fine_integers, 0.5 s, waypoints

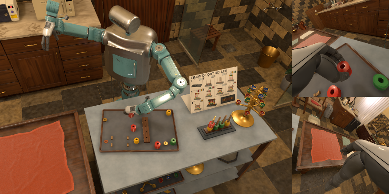R 445 -363 1315, 0 0 -100, 100 0 0, 96, tips 15 -12 123, 21 106 124, 4 106 125. L 465 193 911, -32 -10 -94, -30 95 0, 31, tips 15 -22 124, 24 -68 126, 6 -68 125. Base. Camera 1449 569 2281, -64 -18 -75, -35 94 7
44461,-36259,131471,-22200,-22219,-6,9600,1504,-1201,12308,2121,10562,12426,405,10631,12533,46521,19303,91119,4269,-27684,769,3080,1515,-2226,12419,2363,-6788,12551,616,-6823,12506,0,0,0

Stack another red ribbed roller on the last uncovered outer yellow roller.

44470,-36299,131476,-22207,-22220,1,9600,1500,-1198,12309,2123,10560,12426,403,10630,12534,43821,32395,96905,11386,-25807,1990,1631,1708,-4211,11924,2209,-5786,12264,591,-5933,12190,2,-7,-1
